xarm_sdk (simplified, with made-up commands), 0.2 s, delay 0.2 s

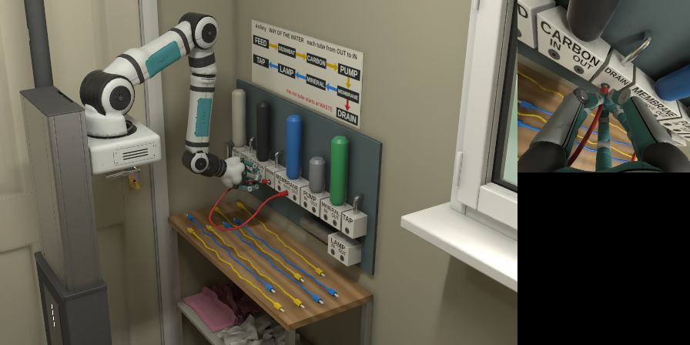R 579 67 1019, 89 -3 -45, -17 -95 -28, 3, tips 0 -7 144, 6 0 142, 2 8 145, -7 10 147, -10 -8 146. Base. Camera -578 -1834 1956, 48 79 -38, 85 -52 -1
arm.set_servo_cartesian([578.8, 67.3, 1018.5, -148.4, -58.4, -37.7])
arm.set_gripper_position(15)
arm.move_thumb(0.0, -6.9, 143.8)
arm.move_index(6.2, -0.3, 142.3)
arm.move_middle(2.5, 8.4, 144.6)
arm.move_ring(-7.3, 10.1, 146.5)
arm.move_little(-9.9, -7.9, 146.4)
base.move(0.0, 0.0, 0.0)

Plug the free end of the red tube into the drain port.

arm.set_servo_cartesian([580.4, 64.9, 1015.9, -148.5, -58.5, -37.9])
arm.set_gripper_position(195)
arm.move_thumb(0.0, 18.9, 122.0)
arm.move_index(-26.0, 8.3, 109.9)
arm.move_middle(-17.3, -24.7, 107.0)
arm.move_ring(17.7, -23.4, 106.5)
arm.move_little(28.0, 10.8, 106.3)
base.move(-0.1, 0.0, 0.0)
